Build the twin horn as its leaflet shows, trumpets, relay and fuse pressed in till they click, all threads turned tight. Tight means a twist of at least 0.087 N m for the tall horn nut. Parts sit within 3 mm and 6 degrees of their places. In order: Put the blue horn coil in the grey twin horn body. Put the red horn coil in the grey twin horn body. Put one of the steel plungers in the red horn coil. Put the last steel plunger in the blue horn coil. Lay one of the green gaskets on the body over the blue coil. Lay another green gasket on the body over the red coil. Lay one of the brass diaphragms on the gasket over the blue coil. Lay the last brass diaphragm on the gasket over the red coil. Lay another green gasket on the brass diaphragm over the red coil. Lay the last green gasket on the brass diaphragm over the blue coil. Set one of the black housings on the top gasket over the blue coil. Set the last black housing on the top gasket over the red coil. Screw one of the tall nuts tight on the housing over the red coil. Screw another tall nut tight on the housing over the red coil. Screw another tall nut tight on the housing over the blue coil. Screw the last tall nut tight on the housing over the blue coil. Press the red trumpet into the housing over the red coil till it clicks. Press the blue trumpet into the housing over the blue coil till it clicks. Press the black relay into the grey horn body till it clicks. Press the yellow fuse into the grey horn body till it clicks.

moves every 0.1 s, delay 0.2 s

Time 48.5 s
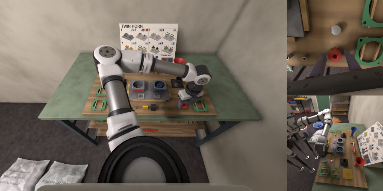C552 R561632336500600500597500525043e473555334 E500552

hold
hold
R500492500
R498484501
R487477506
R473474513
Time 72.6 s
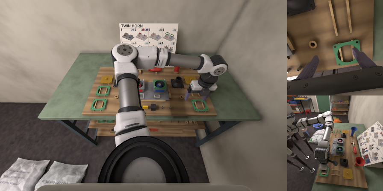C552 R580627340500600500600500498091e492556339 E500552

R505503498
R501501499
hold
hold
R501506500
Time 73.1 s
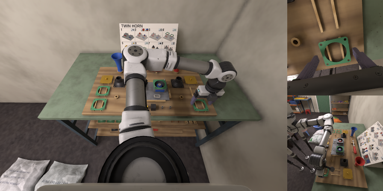C552 R585629338500600501600500498091e496557339 E500552

R501511500
R501510499
R500504499500500500485
R500501500
hold
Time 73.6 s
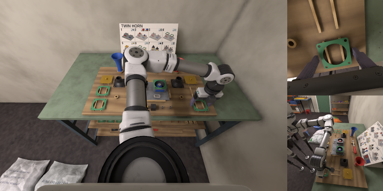C552 R585633337500600500600500498091e496559340 E500552

hold
hold
hold
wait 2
R500493500
R497486501
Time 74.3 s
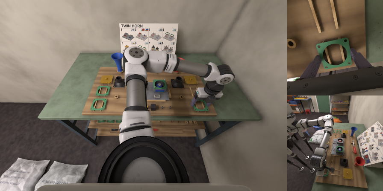C552 R585633338500600500600500498079e496559340 E500552

R486480505
R474477510
R463481515
R455488518
R451492519
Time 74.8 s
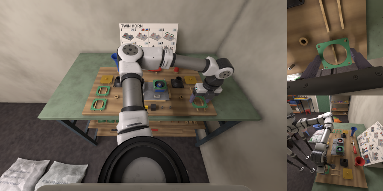C552 R579625340501600501600500498079e490555338 E500552

R451492519
R452492519
R452493519
R451493519
R451492519
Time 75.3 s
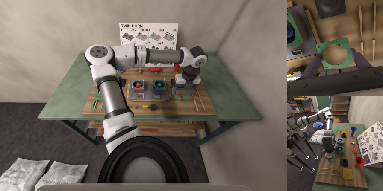C552 R552619351501600500600499498079e462553328 E500552

R452492519
R452493519e472496478
R451493520
R451492520
R452492519
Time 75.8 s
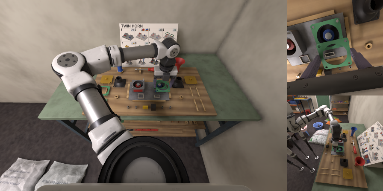C552 R528616360501600500600499498079e448553319 E500552

R453494519
R454499518
R459505516
R472512511
R487515506
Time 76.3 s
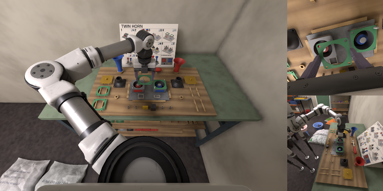C552 R502613371501600500600499498079e436554308 E500552

R496510502
hold
hold
hold
R500501496
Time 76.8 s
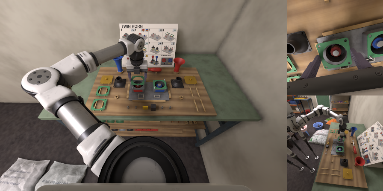C552 R494618374500600500600500498079e434557306 E500552

R500503492
R500507493
R500511497
R500513500
R500512501
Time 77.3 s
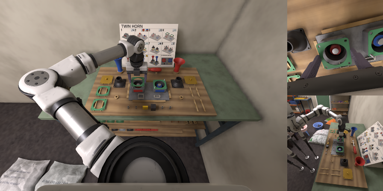C552 R494619371500600500600500498079e433557305 E500552

hold
R500502500
hold
hold
R500500500500500500510
R500500500500500500506
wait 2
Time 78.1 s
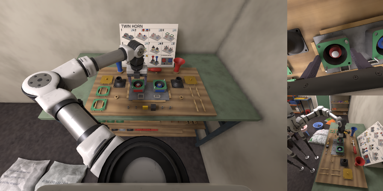C552 R494624371500600500600500498079e433559305 E500552

hold
hold
R500493500
R500480500
R495469501500496500500
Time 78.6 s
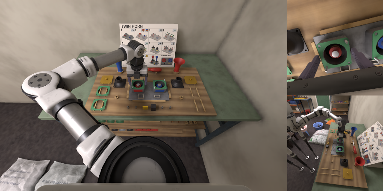C552 R494624371500600500600500498085e433559305 E500552

R487462505500490500500
R475472509500480500460
R463493514500470500460
R456509517499464500460
R454515518499463500500
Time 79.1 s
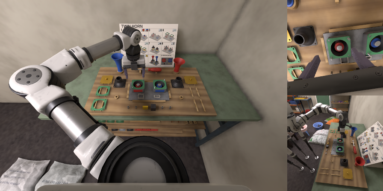C552 R486609374500600501598500520085e431552302 E500552

R454516517500463500460
R454516517501463500471
R453516518500463501500
R453516518500463501500
R456516517500464500500
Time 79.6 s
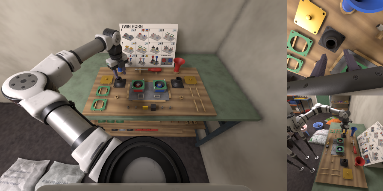C552 R462617383501600500563500578042e429555300 E500552

R458515516501465500500
R466514513501472500500
R477512509500481500500
R488508505500490500500
R495504502
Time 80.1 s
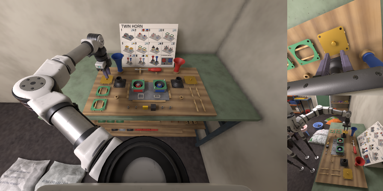C552 R441625391500600500511500599028e430559301 E500552

hold
R500500500500500501500
hold
hold
R499500499
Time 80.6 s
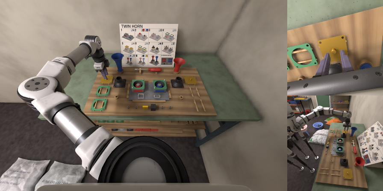C552 R438627392500600500501500600028e430561302 E500552

R497500498
hold
R499500499
hold
hold
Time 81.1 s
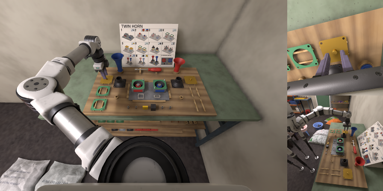C552 R437627391500600500502500600028e430561302 E500552

R500505500
R500510500
R500513500
R500511500500500500481
R500507500
R500503500
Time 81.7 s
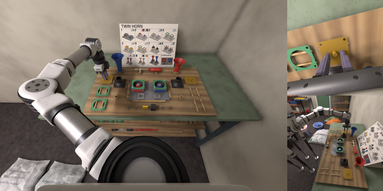C552 R437630391500600500502500600028e430562302 E500552

hold
hold
hold
hold
R500500500500500500496
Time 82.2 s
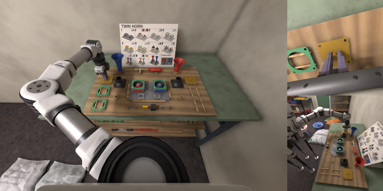C552 R437632391500600500502500600013e429563302 E500552

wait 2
R500494500
R501486500
R506471498
R514460496
R529465493
R544478490
R552490488
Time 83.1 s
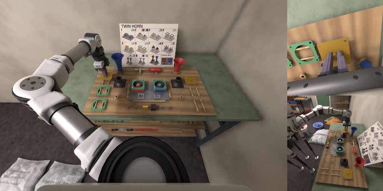C552 R440621391500600500501500600013e430557301 E500552

R555497487
R555500487
R555500487
R555500487
R556500487
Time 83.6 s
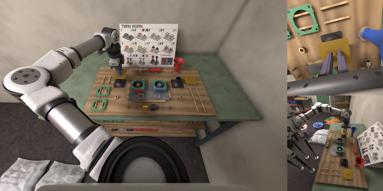C552 R467615385500600500501500600013e432551302 E500552

R555500488
R555500488
R555500487
R555499487
R554499488
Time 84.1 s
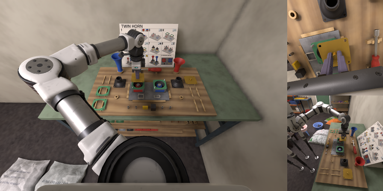C552 R499615377500600500501500600013e441548311 E500552

R550501489
R538503491
R524504494
R511502497500500500500
hold
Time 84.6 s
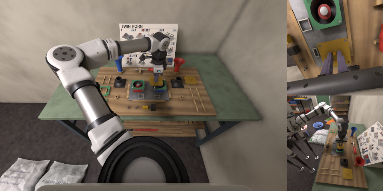C552 R523616372500600500501500600013e450547319 E500552

hold
R500500500
R501500500
R504501500
R506503501
R505507501
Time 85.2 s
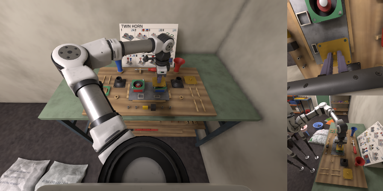C552 R526617371500600500501500600013e453547321 E500552

R502510500
R500511499
R500511500
R500506500
R500502500
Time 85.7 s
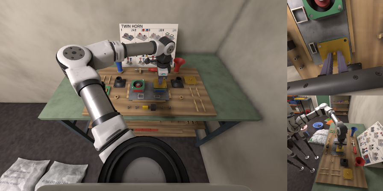C552 R528621371500600500501500600013e453549322 E500552

hold
hold
R500501500500500500510
R500501500500500500509
hold
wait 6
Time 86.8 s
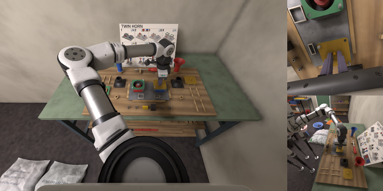C552 R528622371500600500501500600013e453550322 E500552

hold
R500494500
R500484500
R505474502
R514467505
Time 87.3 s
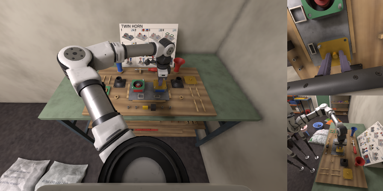C552 R528619371500600500501500600022e453548322 E500552

R527474508500500500506
R539492513
R546508516
R548514516
R548515516
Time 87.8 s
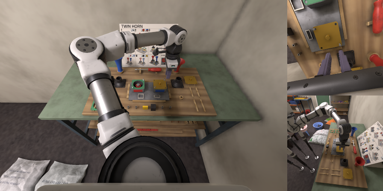C552 R541610376500600500501500600028e463545326 E500552

R547516516
R547517516
R547517516
R546516515500500499500
R544516515
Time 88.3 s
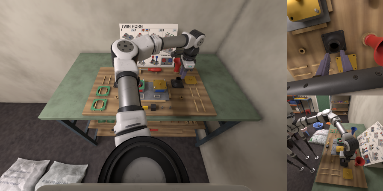C552 R567619384499600500501500600028e487552337 E500552

R536515513
R525513509
R513509505
hold
hold
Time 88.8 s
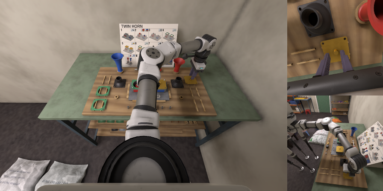C552 R585627390500600500501500600028e511560340 E500552

hold
hold
R500505500
R500510500
R499513500
R499511501500500500481
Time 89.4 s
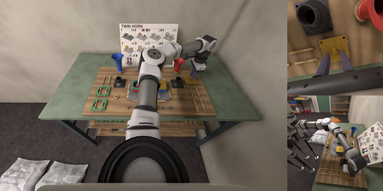C552 R585628390500600500501500600028e511561340 E500552

R499507501
R500503500
R500501500
hold
hold
